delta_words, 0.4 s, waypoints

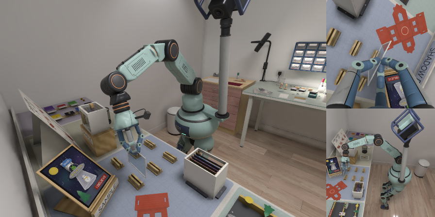R -113 374 478, 26 91 -31, -72 -3 -69, 0, tips 0 -9 147, 5 4 146, -6 4 146. Base. Camera 534, -1 40 92, 100 3 0

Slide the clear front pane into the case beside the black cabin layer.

R right 84 up 51 away 8 tipnear 1 tipright 2t500512494i488492491m512493492 B500500500
